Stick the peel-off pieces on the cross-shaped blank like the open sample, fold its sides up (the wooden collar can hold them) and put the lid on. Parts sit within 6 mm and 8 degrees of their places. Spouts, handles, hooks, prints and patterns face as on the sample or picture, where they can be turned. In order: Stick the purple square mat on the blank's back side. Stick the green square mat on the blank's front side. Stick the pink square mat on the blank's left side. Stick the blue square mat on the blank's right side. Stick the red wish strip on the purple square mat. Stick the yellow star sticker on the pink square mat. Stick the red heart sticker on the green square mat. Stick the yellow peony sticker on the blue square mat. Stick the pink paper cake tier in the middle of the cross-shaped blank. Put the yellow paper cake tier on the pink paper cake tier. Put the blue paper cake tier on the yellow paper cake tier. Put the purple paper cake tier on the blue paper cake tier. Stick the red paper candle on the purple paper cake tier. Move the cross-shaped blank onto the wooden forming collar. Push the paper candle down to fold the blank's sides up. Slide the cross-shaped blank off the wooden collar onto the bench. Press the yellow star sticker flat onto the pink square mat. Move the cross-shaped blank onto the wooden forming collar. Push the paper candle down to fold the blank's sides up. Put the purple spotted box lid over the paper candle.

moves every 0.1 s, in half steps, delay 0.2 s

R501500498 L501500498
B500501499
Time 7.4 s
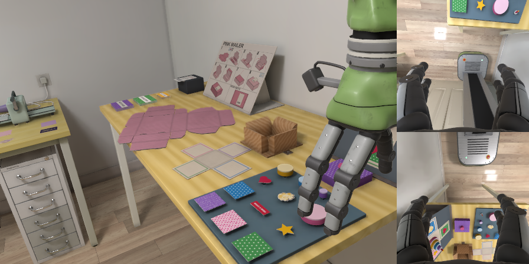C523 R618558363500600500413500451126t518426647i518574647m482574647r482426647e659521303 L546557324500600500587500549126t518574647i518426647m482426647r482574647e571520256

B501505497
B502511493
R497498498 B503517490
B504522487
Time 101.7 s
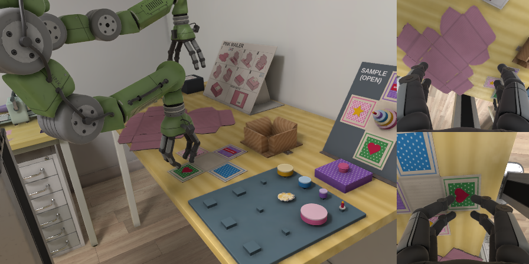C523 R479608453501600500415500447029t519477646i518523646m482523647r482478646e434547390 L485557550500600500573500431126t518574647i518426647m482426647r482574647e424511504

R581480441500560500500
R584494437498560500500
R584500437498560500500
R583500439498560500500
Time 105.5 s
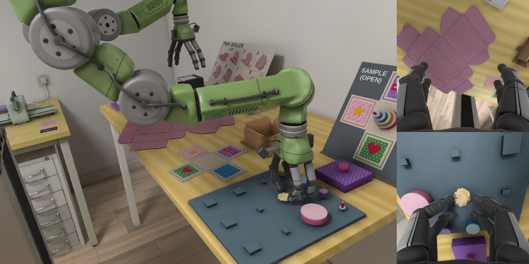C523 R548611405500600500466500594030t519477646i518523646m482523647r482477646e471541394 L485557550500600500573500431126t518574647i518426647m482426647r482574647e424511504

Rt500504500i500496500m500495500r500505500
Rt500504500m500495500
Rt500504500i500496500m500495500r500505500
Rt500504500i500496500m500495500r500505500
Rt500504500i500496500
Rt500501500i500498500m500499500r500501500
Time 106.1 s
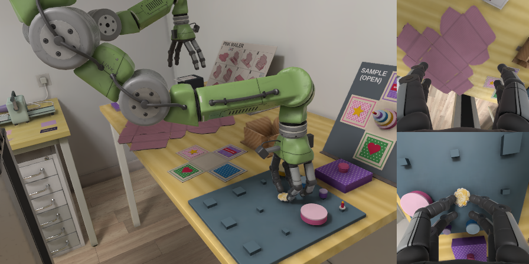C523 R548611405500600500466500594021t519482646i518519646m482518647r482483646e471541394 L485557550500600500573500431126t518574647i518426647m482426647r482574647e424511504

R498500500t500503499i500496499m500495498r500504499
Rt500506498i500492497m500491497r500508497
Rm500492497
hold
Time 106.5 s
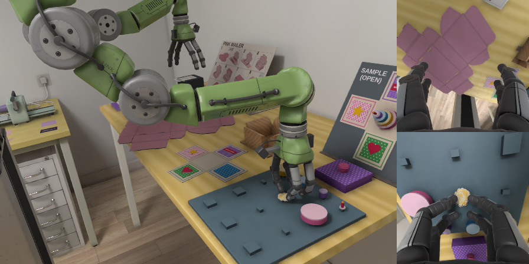C523 R548611405500600500466500594017t519483647i518517646m482514646r482486646e471541394 L485557550500600500573500431126t518574647i518426647m482426647r482574647e424511504

hold
R498496500
R498490500
R498476498
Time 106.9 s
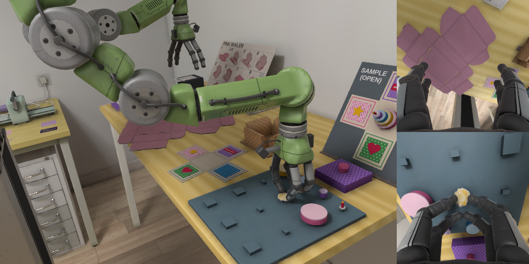C523 R548611405500600500466500594017t519483647i518517646m482508644r482492644e471541394 L485557550500600500573500431126t518574647i518426647m482426647r482574647e424511504

R496464501
R482454521500496500500
R466452543500494500500
R451464565500492502500
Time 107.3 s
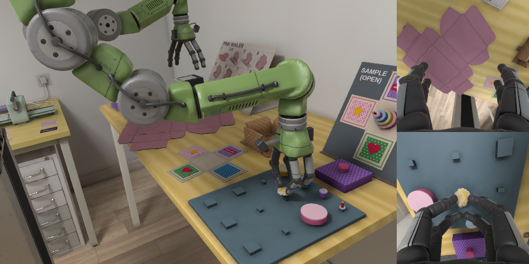C523 R547604407500600500465500594017t519483647i518517646m482508644r482492644e470541394 L485557550500600500573500431126t518574647i518426647m482426647r482574647e424511504

R440482577500490502500
R435494584500490500500
R435498584500492500500
R435498584502492500500
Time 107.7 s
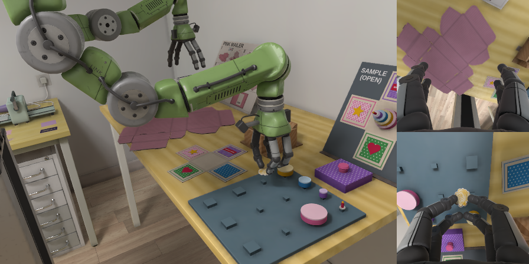C523 R537599420500600499460501591017t519483647i518517646m482508644r482492644e464542397 L485557550500600500573500431126t518574647i518426647m482426647r482574647e424511504

R435500582502492502500
R438508579502490502500
R443516574502490500500
R456530556502492500500
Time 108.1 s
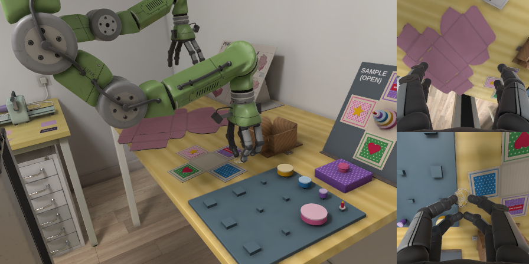C523 R522600440500600499453501588017t519483647i518517646m482508644r482492644e455545401 L485557550500600500573500431126t518574647i518426647m482426647r482574647e424511504

R472540534
R485536516502498500500
R495526503
R498514498
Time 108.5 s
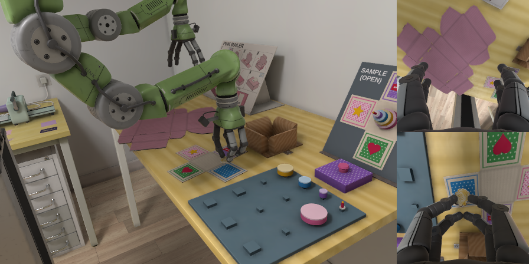C523 R515607449500600499450501586017t519483647i518517646m482508644r482492644e453546403 L485557550500600500573500431126t518574647i518426647m482426647r482574647e424511504

R498504498500500500500
hold
hold
R498510498500498500500
R498520498500496500500
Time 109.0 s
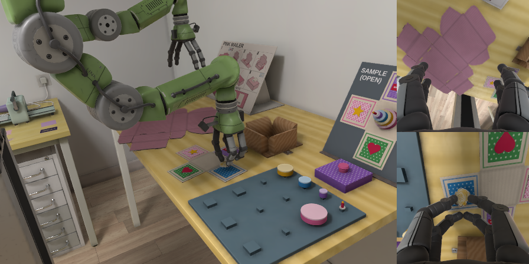C523 R515609449500600499449501586017t519483647i518517646m482508644r482492644e453546403 L485557550500600500573500431126t518574647i518426647m482426647r482574647e424511504

R500522498
R500518498
R498512498
R498508498
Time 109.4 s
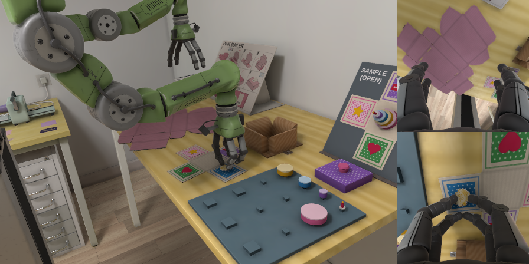C523 R515613449500600499448501585017t519483647i518517646m482508644r482492644e453547403 L485557550500600500573500431126t518574647i518426647m482426647r482574647e424511504

Rt500504499i500495498m500502501r500497501
Rt500501499i500498499m500507502r500493502
R498498500t500495500i500504500m500513503r500487503
Ri500505500m500512502r500488502
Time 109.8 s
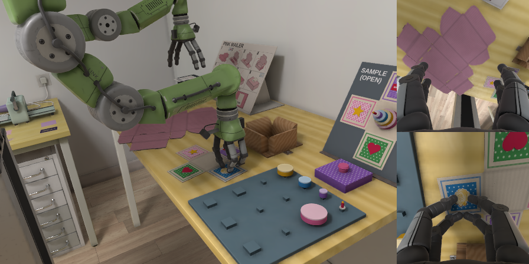C523 R515615449500600499448501585017t519483647i518517646m482508644r482492644e453547403 L485557550500600500573500431126t518574647i518426647m482426647r482574647e424511504

Rt500495500
Rt500498500
hold
Rm500501500
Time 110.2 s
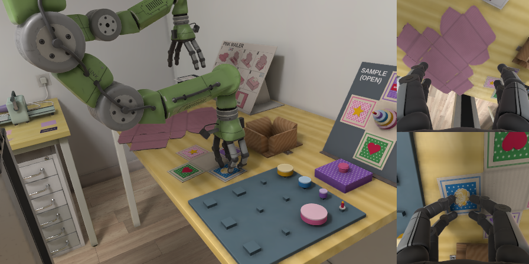C523 R515615449500600499448501585026t519479647i518521646m482520647r482480646e453547403 L485557550500600500573500431126t518574647i518426647m482426647r482574647e424511504

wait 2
R498484498
R498464498
R498442498
R500426500
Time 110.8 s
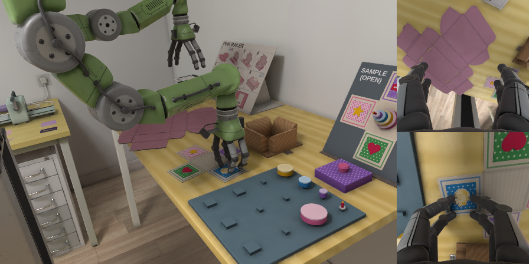C523 R515612449500600499448500585028t519478647i518522646m482522647r482478647e452547403 L485557550500600500573500431126t518574647i518426647m482426647r482574647e424511504

R498426500
R498436500
R498454498
R500470500
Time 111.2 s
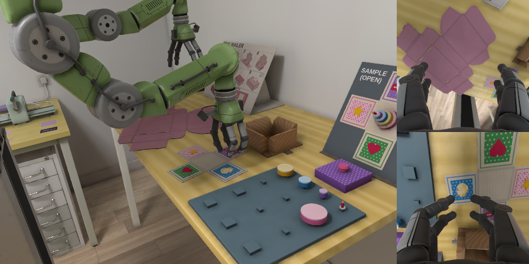C523 R515598449500600500448500585028t519478647i518522646m482522647r482478647e453544403 L485557550500600500573500431126t518574647i518426647m482426647r482574647e424511504

R500486498
R500494498
hold
hold
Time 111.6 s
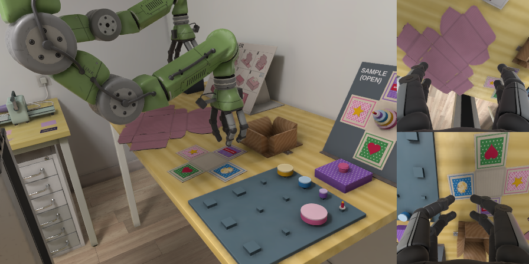C523 R515593449500600500448500585028t519478647i518522646m482522647r482478647e454543404 L485557550500600500573500431126t518574647i518426647m482426647r482574647e424511504

B503499500
B512495500
B524489500
B535484500
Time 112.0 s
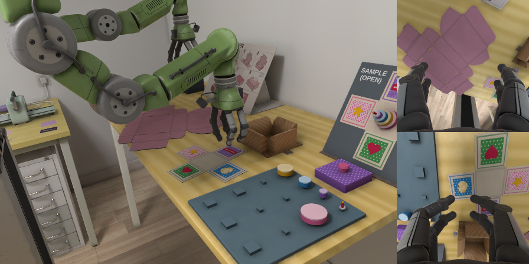C523 R516592449501600499448501585028t519478647i518522646m482522647r482478647e456543404 L485556550500600500573500431126t518574647i518426647m482426647r482574647e426511505

B542481500
B543481500
B539482500
B530486500
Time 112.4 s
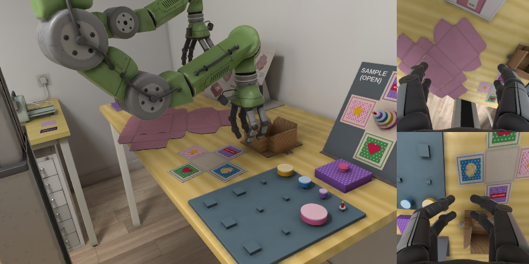C523 R532593450500600499448501585028t519478647i518522646m482522647r482478647e469543405 L502557551500600500573500431126t518574647i518426647m482426647r482574647e439511506

B518492500
hold
hold
hold
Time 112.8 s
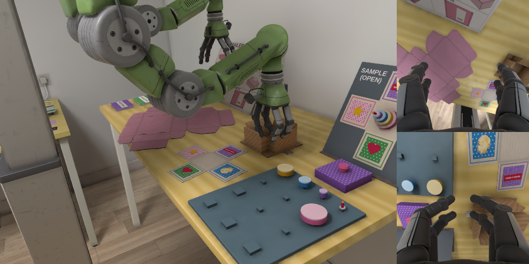C523 R546593451499600499448500585028t519478647i518522646m482522647r482478647e483543406 L515557552500600501573501431126t518574647i518426647m482426647r482574647e453511506

hold
R508504501
hold
hold
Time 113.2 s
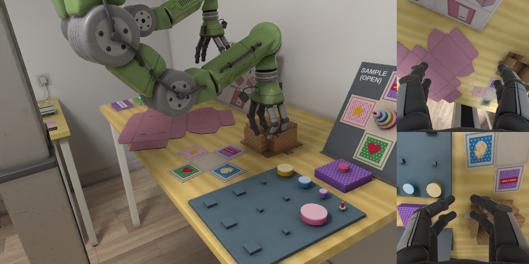C523 R543592451501600499448501585028t519478647i518522646m482522647r482478647e483543406 L512556552501600500573500431126t518574647i518426647m482426647r482574647e453511507

hold
hold
hold
R499500482t500498500i500502500m500502500r500498500
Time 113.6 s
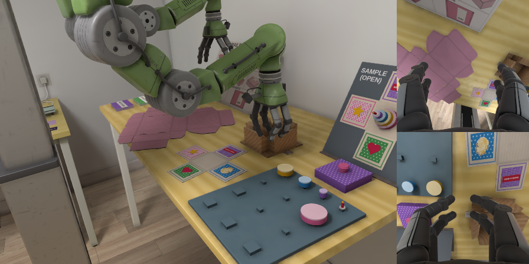C523 R545593451500600499448500585028t519478647i518522646m482522647r482478647e483543406 L514557552500600500573500431126t518574647i518426647m482426647r482574647e454511507

R507504461500498500500t500493500i500507500m500508500r500492500
R511506435t500487500i500513500m500513500r500487500
R513508413500498500500
R511508396500496500500
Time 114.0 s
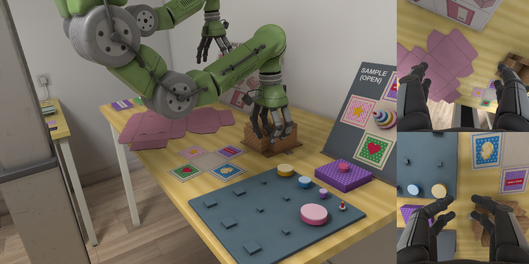C523 R545593446500600500447500585035t519474647i518525646m482525647r482474647e482544404 L514557553500600500573500431126t518574647i518426647m482426647r482574647e454511507

R510508390t500498500
R511510388500496500500
R512510391498496500500
R514510391498496500500
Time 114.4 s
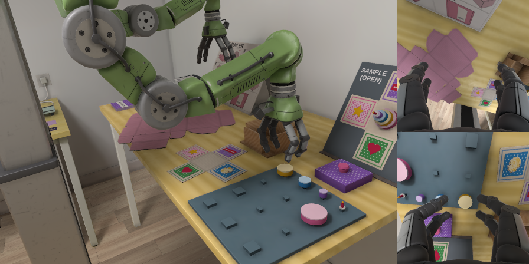C523 R548595424500600500445500584053t519465647i518535646m482534647r482465647e477545397 L514557552500600500573500431126t518574647i518426647m482426647r482574647e454511507

R514510391498496500500
R512512392498496500500
R511510396498496498500
R511510413498496500500
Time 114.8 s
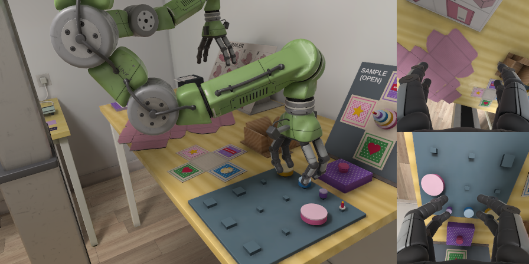C523 R551598398500600501442499582054t519465647i518535646m482535647r482465647e475546391 L514557552500600500573500431126t518574647i518426647m482426647r482574647e454511507

R508512430
R505516460498498500500
R500520486
R500512500
